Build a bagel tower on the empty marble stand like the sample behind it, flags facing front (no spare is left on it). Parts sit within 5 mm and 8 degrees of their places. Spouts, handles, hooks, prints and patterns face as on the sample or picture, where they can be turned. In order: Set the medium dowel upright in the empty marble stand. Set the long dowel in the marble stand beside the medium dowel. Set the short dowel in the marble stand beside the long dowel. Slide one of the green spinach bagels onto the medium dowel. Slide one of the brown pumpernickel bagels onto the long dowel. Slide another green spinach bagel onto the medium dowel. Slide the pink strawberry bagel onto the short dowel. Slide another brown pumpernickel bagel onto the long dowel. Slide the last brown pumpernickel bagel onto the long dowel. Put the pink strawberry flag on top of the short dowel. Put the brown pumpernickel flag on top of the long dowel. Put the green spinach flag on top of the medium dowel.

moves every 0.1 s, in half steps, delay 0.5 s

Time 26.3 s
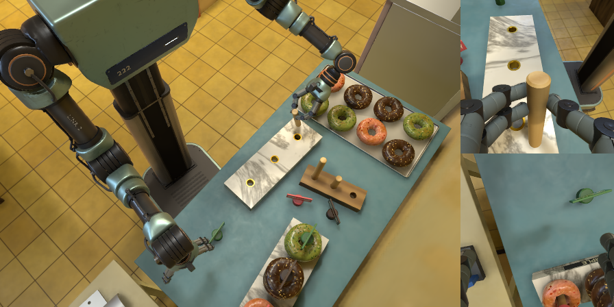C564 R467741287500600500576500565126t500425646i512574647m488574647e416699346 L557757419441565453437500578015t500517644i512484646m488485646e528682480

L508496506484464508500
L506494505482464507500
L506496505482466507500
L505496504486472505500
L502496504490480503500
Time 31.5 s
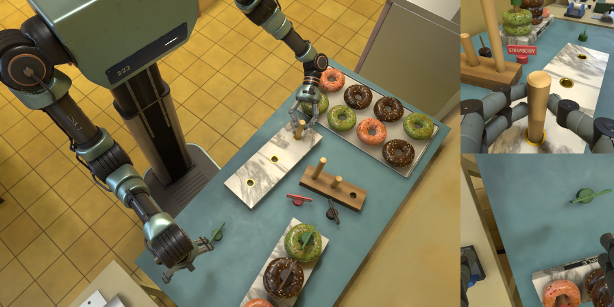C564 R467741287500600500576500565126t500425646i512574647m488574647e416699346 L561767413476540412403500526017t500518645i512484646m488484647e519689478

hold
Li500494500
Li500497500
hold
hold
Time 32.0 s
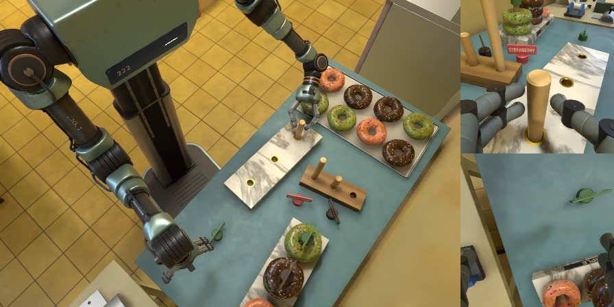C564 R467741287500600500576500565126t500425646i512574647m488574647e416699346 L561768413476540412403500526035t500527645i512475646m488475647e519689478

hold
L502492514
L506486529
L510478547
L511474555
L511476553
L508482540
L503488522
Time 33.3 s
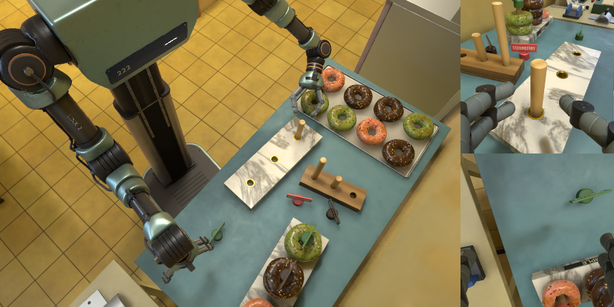C564 R467741287500600500576500565126t500425646i512574647m488574647e416699346 L565762426476540412403500526046t500532645i512469646m488469646e522683485

L508452462507504498500
L514446441512504497500
L520450418516506495500
L525462402519508494500
L528472394519508494500
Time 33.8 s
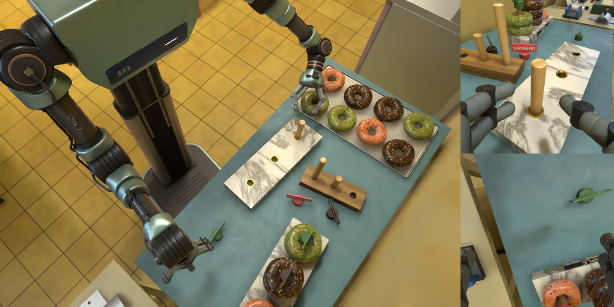C564 R467741287500600500576500565126t500425646i512574647m488574647e416699346 L565760425476541412403501526050t500534645i512467646m488467646e522681488

L528476391519508494500
L526478397519508494500
L525478402520508493500
L518482424516506495500
L512486447511504495500
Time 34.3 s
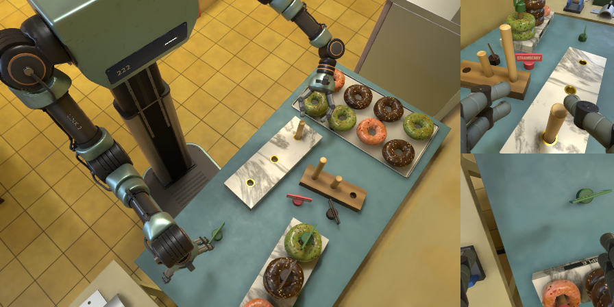C564 R467741287500600500576500565126t500425646i512574647m488574647e416699346 L571750406473553419405500532056t500537645i512464646m488464646e526680485

L503492475
L498496493
hold
hold
L491512486t500496500i500504500m500504500
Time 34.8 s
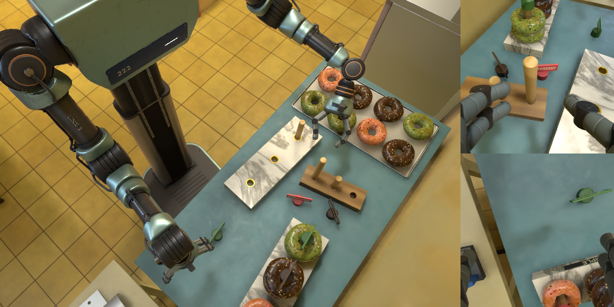C564 R467741287500600500576500565126t500425646i512574647m488574647e416699346 L578745382471566431407499538056t500537645i512464646m488464646e531687467

L484528471t500493500i500507500m500507500
L479538457i500505500m500505500
L478540456501500498500t500498500
L480534463t500496500i500505500m500505500
L483526475
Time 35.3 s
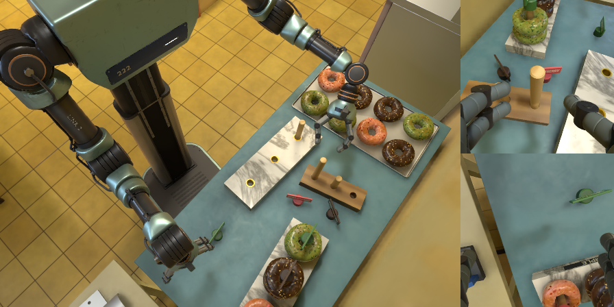C564 R467741287500600500576500565126t500425646i512574647m488574647e416699346 L577746380472567431407500538055t500536645i512465646m488465646e530688465

L493510490t500498500i500501500m500501500
L497502498t500490498i500507498m500507498
Lt500498500i500502500m500502500
L497498500t500494499i500506499m500506499
Lt500499501i500502501m500502501
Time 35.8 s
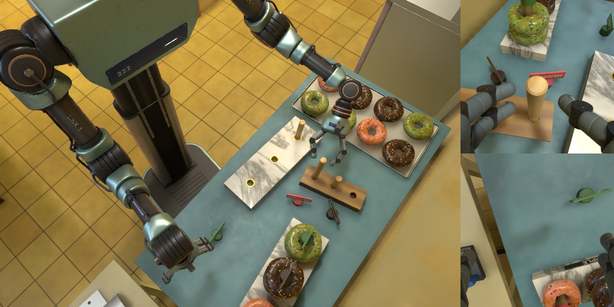C564 R467741287500600500576500565126t500425646i512574647m488574647e416699346 L573755371472567431408500538041t500530645i512471646m488471647e527692454

Lt500498501i500503501m500503501
Lt500498501i500503501m500503501
Lt500497500i500504500m500504500
Lt500496500i500505500m500505500
Lt500496500i500505500m500505500
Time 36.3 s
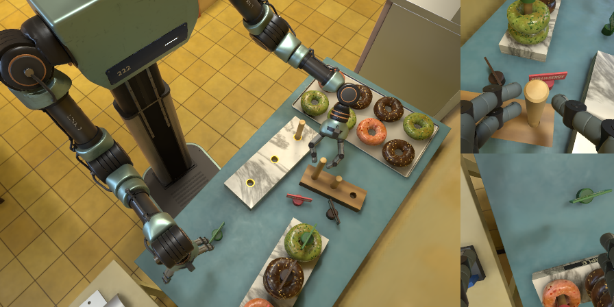C564 R467741287500600500576500565126t500425646i512574647m488574647e416699346 L573756370472567431407500538029t500523644i512477646m488477646e527693454

Lt500496500i500505500m500505500
Lt500501500i500505500m500501500
Lt500496499i500503499m500504499
Lt500487495i500509496m500510496
Lt500477490i500515493m500516493
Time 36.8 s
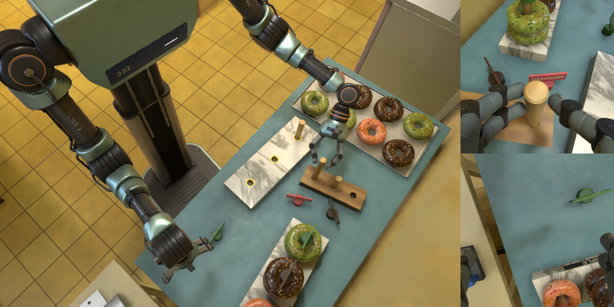C564 R467741287500600500576500565126t500425646i512574647m488574647e416699346 L573756370472567431407500538020t500519645i512482647m488482647e527693454

Lt500476488i500517492m500518492
L497494500i500518492m500518492
L497478500
L496458502m500519492
L494438505
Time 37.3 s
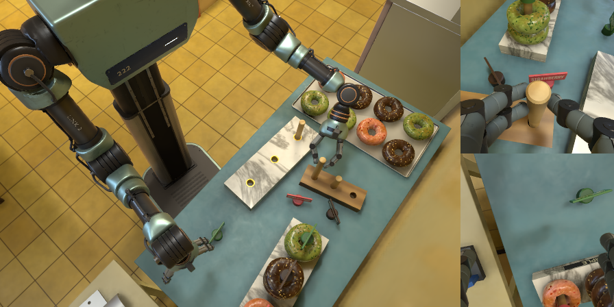C564 R467741287500600500576500565126t500425646i512574647m488574647e416699346 L573756370472567431407500538014t500516645i512485646m488485646e527693454

L483432513
L457448535
L427474558
L410492573
L403498575497502500500
L406502570
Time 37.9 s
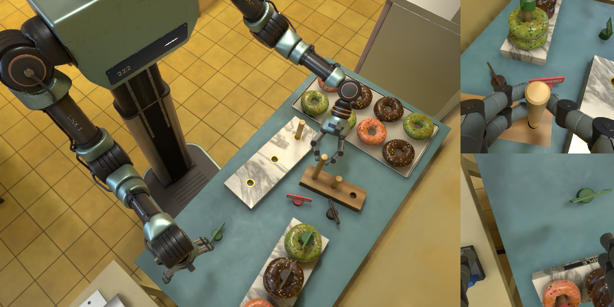C564 R467741287500600500576500565126t500425646i512574647m488574647e416699346 L572747370472567431407500538014t500516645i512486646m488485646e527691461

L414504566
L432502552
L450500538
L473500520
hold
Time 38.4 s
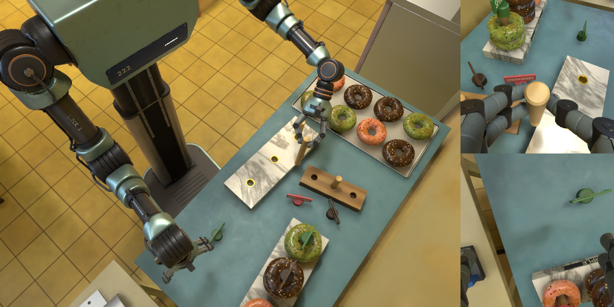C564 R467741287500600500576500565126t500425646i512574647m488574647e416699346 L553742386472567431408501538014t500516644i512486646m488485646e520682488

hold
hold
L492500484503500500500
L485502469507500498500
L483510463
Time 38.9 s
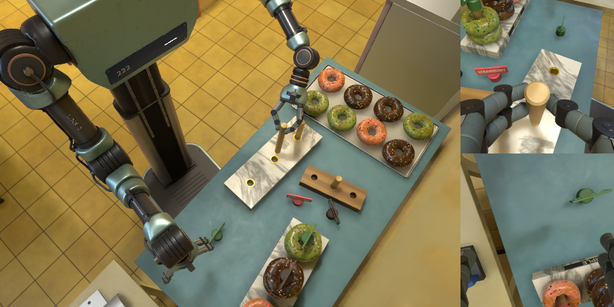C564 R467741287500600500576500565126t500425646i512574647m488574647e416699346 L540743396472567431408501538014t500516644i512486646m488485646e518673499

L484518468505500496500
L490522480
L495520494
L497520500
L499518502
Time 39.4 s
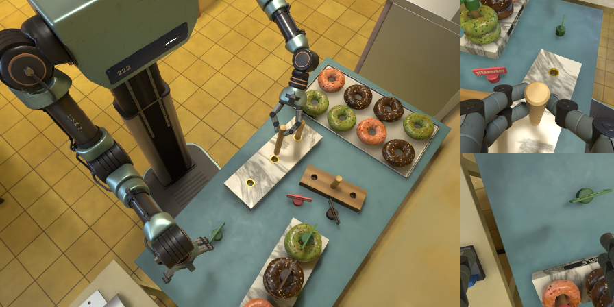C564 R467741287500600500576500565126t500425646i512574647m488574647e416699346 L539744392472569433408500539014t500516644i512486646m488485646e514680494

L499510502
hold
hold
hold
L499516502
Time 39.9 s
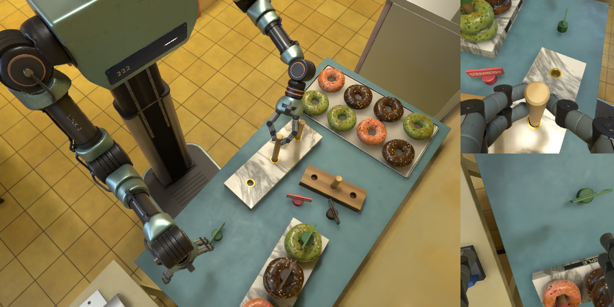C564 R467741287500600500576500565126t500425646i512574647m488574647e416699346 L537750388473570434408500538014t500516644i512486646m488485646e509686489

L498530503
L496540505
L496540505
L498528503
hold
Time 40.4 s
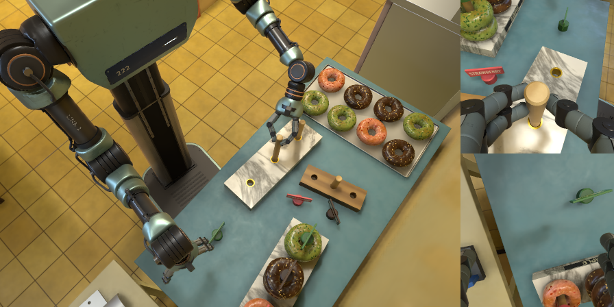C564 R467741287500600500576500565126t500425646i512574647m488574647e416699346 L538751388473570434408501539013t500516644i512485646m488485646e509687489

L499506504
L499502504
L499500504
hold
hold
